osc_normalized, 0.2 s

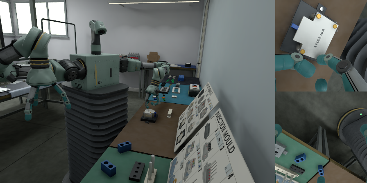R 311 -479 241, 0 0 -100, -49 87 0, 142, tips 0 -82 147, 71 41 147, -71 41 147. L 315 184 70, -5 -38 -92, -15 -91 38, 9, tips 0 -1 145, 16 -9 108, -16 -9 108. Base. Camera 958 -755 485, -59 76 -26, 78 62 4

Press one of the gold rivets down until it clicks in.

[0.000, 0.000, 0.000, 0.000, 0.000, 0.000, -1.00, 0.000, 0.000, 0.000, 0.000, 0.000, 0.000, 0.000, 0.000, 0.000, 0.003, 0.002, -0.001, 0.000, 0.000, 0.000, 0.87, 0.000, 0.000, 0.000, 0.000, 0.000, 0.000, 0.000, 0.000, 0.000, 0.000, 0.000, 0.000]
